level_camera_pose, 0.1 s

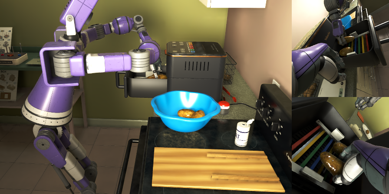R 66 570 1539, 24 96 -12, 9 10 99, 42, tips 15 17 124, 23 72 125, 6 75 125, -10 43 56. L 0 488 1792, 11 99 -5, -43 9 90, 17, tips 15 -31 124, 24 -63 125, 7 -63 125, -10 -40 66. Base. Camera 693, 0 41 91, 100 0 0
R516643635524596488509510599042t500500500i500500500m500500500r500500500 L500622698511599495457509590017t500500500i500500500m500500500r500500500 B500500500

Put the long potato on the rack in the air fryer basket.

R517646635524596488509510599027t500514498i500494499m500493498 Lt499500500m500499500r500499499
